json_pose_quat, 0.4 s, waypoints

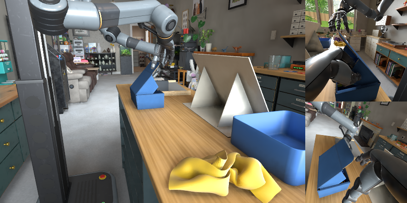R 441 -211 1027, -16 32 -93, 64 75 14, 96, tips 17 -13 122, 29 106 123, 6 107 125, -18 107 121. L 431 45 919, -70 -21 -69, -3 97 -26, 0, tips 17 -40 123, 24 -54 125, 6 -53 124, -14 -43 56. Base. Camera 194 -1040 1096, 25 93 -27, 97 -26 -1
{"right": {"position": [0.441, -0.211, 1.027], "rotation": [0.132, -0.327, -0.927, -0.124], "gripper": 0.096, "thumb": [0.017, -0.013, 0.122], "index": [0.029, 0.106, 0.123], "middle": [0.006, 0.107, 0.125], "ring": [-0.018, 0.107, 0.121]}, "left": {"position": [0.431, 0.045, 0.919], "rotation": [0.374, -0.033, -0.918, 0.128], "gripper": 0.000, "thumb": [0.017, -0.040, 0.123], "index": [0.024, -0.054, 0.125], "middle": [0.006, -0.053, 0.124], "ring": [-0.014, -0.043, 0.056]}, "base": [0.000, 0.000, 0.000]}

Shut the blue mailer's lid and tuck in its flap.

{"right": {"position": [0.439, -0.180, 1.047], "rotation": [0.064, -0.447, -0.887, -0.097], "thumb": [0.017, -0.012, 0.122], "index": [0.029, 0.106, 0.124]}, "left": {"position": [0.431, 0.046, 0.918], "rotation": [0.375, -0.033, -0.918, 0.128], "thumb": [0.020, -0.065, 0.113], "index": [0.023, -0.039, 0.119], "middle": [0.006, -0.043, 0.119], "ring": [-0.013, -0.043, 0.056]}}
